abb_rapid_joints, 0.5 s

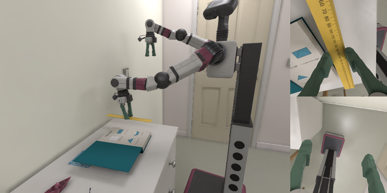R joints 113 6 7 -156 115 -158, 527 17 423, 0 0 -100, 0 -100 0, 100. L joints 43 43 42 -147 104 167, 481 413 84, -17 -2 -98, 10 -100 1, 27. Torso joints 841. Camera -23 1099 428, 47 -84 -26, -87 -48 -3
T_ROB_R: MoveAbsJ [113.5,5.7,6.9,-156.3,114.6,-158.4], vmax, fine, tool0;
T_ROB_R: g_MoveTo 100.0;
T_ROB_L: MoveAbsJ [43.1,43.2,42.3,-146.9,104.1,166.6], vmax, fine, tool0;
T_ROB_L: g_MoveTo 27.4;
Set_torso [840.6];

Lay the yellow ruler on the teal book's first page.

T_ROB_R: MoveAbsJ [113.2,5.7,7.3,-156.3,114.8,-158.3], vmax, fine, tool0;
T_ROB_L: MoveAbsJ [37.9,53.2,35.5,-140.1,98.4,160.4], vmax, fine, tool0;
T_ROB_L: g_MoveTo 21.5;
